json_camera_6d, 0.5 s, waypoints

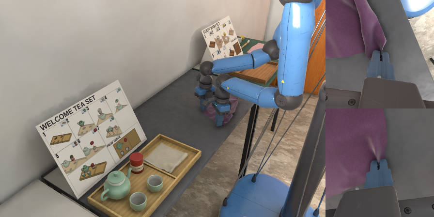R 214 -6 1594, -1 84 54, -88 25 -41, 2. L 272 70 1469, -1 84 54, 26 52 -81, 2. Base. Camera 863, 1 -84 -54
{"right": {"position": [0.214, -0.006, 1.594], "rotation": [0.483, 0.474, -0.736, -0.876, 0.253, -0.411], "gripper": 0.002}, "left": {"position": [0.272, 0.070, 1.469], "rotation": [0.965, -0.137, 0.225, 0.263, 0.519, -0.813], "gripper": 0.002}, "base": [0.000, 0.000, 0.000]}

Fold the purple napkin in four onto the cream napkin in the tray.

{"right": {"position": [0.216, -0.039, 1.574], "rotation": [0.475, 0.473, -0.742, -0.880, 0.246, -0.406], "gripper": 0.004}, "left": {"position": [0.272, 0.039, 1.450], "rotation": [0.966, -0.132, 0.223, 0.259, 0.525, -0.811], "gripper": 0.004}, "base": [0.000, 0.000, 0.000]}
